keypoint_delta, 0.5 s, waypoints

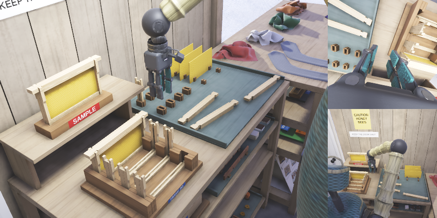R -40 549 959, 0 100 -2, -60 -1 -80, 36. Base. Camera 1614, -3 55 84, 100 5 0

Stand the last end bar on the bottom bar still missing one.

R433495676500500502500500502 B500500500
